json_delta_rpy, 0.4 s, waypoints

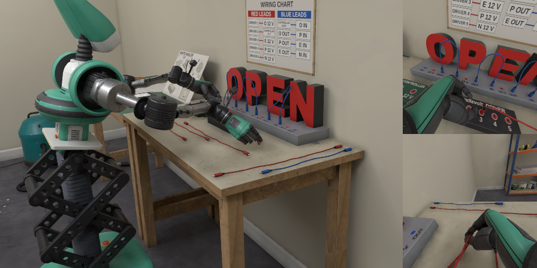R 602 -424 48, 70 -8 -71, -11 -99 1, 0, tips 13 41 125, 17 50 125, 6 45 63, -10 43 56, -22 42 51. L 634 -46 123, 34 -62 -71, -88 -48 1, 11, tips 15 -29 124, 15 -65 125, 6 -43 74, -10 -40 66, -21 -39 60. Base. Camera -256 -1699 578, 41 86 -31, 89 -45 -6

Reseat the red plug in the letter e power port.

{"right": {"position": {"x": 1.0, "y": -5.5, "z": 11.0}, "rotation": {"roll": 0.1, "pitch": 0.0, "yaw": 0.0}, "thumb": {"thumb_x": 3.3, "thumb_y": 14.2, "thumb_z": -4.4}, "index": {"index_x": 2.2, "index_y": -12.0, "index_z": -4.4}, "middle": {"middle_x": 0.0, "middle_y": 0.0, "middle_z": -0.1}, "ring": {"ring_x": -0.5, "ring_y": -0.5, "ring_z": -0.4}, "little": {"little_x": 0.5, "little_y": -0.4, "little_z": 0.7}}, "left": {"position": {"x": 0.1, "y": -0.1, "z": -0.1}, "thumb": {"thumb_x": -0.1, "thumb_y": 0.0, "thumb_z": 0.0}, "index": {"index_x": 0.2, "index_y": -0.3, "index_z": 0.3}, "middle": {"middle_x": -0.5, "middle_y": 0.2, "middle_z": -0.5}, "ring": {"ring_x": -0.1, "ring_y": -0.6, "ring_z": -0.5}, "little": {"little_x": 0.2, "little_y": 0.0, "little_z": 0.1}}, "base": {"forward": 0.0, "left": 0.2, "turn_left": 0.0}}
